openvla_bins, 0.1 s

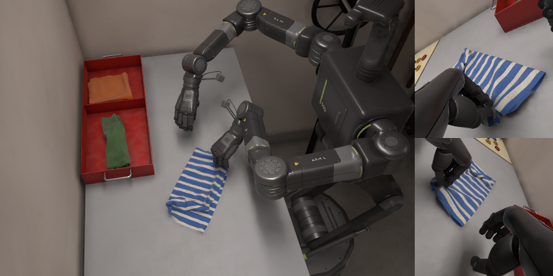R -60 -58 1509, -1 66 75, -24 73 -64, 40, tips 15 19 124, 21 74 125, 4 74 125, -13 75 122, -28 77 109. L 45 81 1450, -4 64 77, 77 -47 44, 0, tips 15 -38 125, 21 -51 126, 5 -45 124, -13 -47 122, -28 -48 109. Base. Camera 1234, 0 -62 -79

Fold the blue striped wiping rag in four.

128 128 128 128 128 128 106 128 128 128 128 128 128 128 128 128 128 128 128 128 128 128 128 128 128 128 128 128 0 128 128 128 128 128 128 128 128 128 128 128 128 128 128 128 128 128 128
